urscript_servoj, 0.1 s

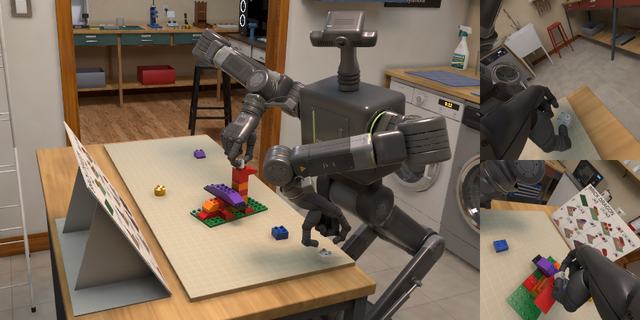R joints 133 24 -102 120 -101 69 -97, 439 9 144, 2 1 -100, 95 31 2, 3, tips 18 34 106, 18 59 108, 7 45 63, -10 43 56, -22 42 50. L joints 124 44 -122 99 116 -110 -143, 413 318 49, 5 20 -98, 96 -27 0, 22, tips 16 -21 107, 17 -72 107, 6 -43 74, -10 -40 66, -21 -39 60. Torso joints 179. Base. Camera 1183 1043 642, -55 -76 -35, -82 57 4
servoj([2.3170, 0.4130, -1.7888, 2.0860, -1.7690, 1.1971, -1.6898]) # right
rq_move(246) # right
set_thumb([0.018, 0.034, 0.106]) # right
set_index([0.018, 0.059, 0.108]) # right
set_middle([0.007, 0.045, 0.063]) # right
set_ring([-0.010, 0.043, 0.056]) # right
set_little([-0.022, 0.042, 0.050]) # right
servoj([2.1575, 0.7678, -2.1355, 1.7266, 2.0301, -1.9226, -2.4994]) # left
rq_move(196) # left
set_thumb([0.016, -0.021, 0.107]) # left
set_index([0.017, -0.072, 0.107]) # left
set_middle([0.006, -0.043, 0.074]) # left
set_ring([-0.010, -0.040, 0.066]) # left
set_little([-0.021, -0.039, 0.060]) # left
set_torso([0.179])
set_base([0.000, 0.000, 0.0000])

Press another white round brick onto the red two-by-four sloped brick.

servoj([2.3135, 0.4155, -1.7970, 2.1023, -1.7947, 1.1964, -1.6718]) # right
rq_move(255) # right
set_thumb([0.019, 0.047, 0.099]) # right
set_index([0.020, 0.046, 0.100]) # right
set_little([-0.021, 0.042, 0.050]) # right
rq_move(195) # left
set_thumb([0.017, -0.021, 0.107]) # left
set_middle([0.007, -0.044, 0.073]) # left
set_ring([-0.010, -0.040, 0.065]) # left
set_little([-0.021, -0.040, 0.059]) # left
set_base([0.000, 0.000, -0.0001])
